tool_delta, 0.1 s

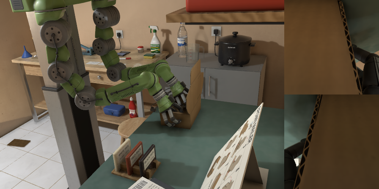R 119 649 1083, 52 81 -28, 43 4 90, 22, tips 19 -20 127, 18 18 127, -18 15 126, -18 -17 127. L 202 654 1271, 55 82 -18, 39 -5 92, 4, tips 19 11 129, 18 -9 129, -18 -9 129, -18 12 130. Base. Camera 672, -4 41 91, 100 9 0

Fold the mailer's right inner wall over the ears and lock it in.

R500499502500500500499t499504504i500504503m500500505r500501504 L508501510499498499496t500487492i500518487m500519488r500480486 B500500500
